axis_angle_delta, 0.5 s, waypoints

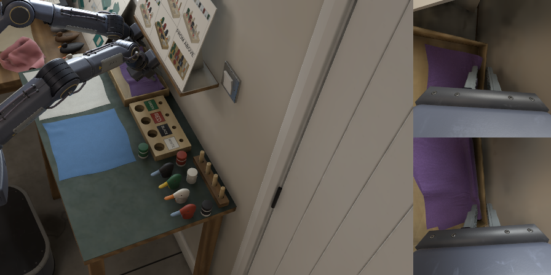R 764 -10 63, 58 11 -81, 81 -8 58, 20. L 781 158 63, 57 25 -78, 82 -8 57, 20. Base. Camera 93 -1202 1362, 40 50 -76, 85 -52 11

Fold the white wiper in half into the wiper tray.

right position: -6.7 0.8 3.0; rotation: -0.32 0.93 -0.18 6.3
left position: -6.8 0.8 3.1; rotation: -0.47 0.82 -0.33 7.2
base: 0.0 0.0 0.0
